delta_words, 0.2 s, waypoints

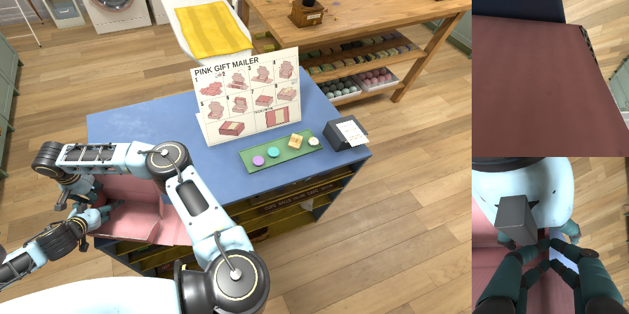R -442 734 343, -7 100 4, -99 -7 8, 0, tips 18 -6 130, 19 7 130, -19 7 131, -19 -6 130. L -430 794 330, -3 71 71, -100 -5 0, 6, tips 19 20 132, 19 -1 125, -19 -66 131, -19 65 131. Base. Camera 1627, 2 83 56, 100 -2 0

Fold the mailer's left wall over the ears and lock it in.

R down 7t500502499i500497499m500496498r500503498 L right 0 close 6t500497499i500504498m500500500r500500500
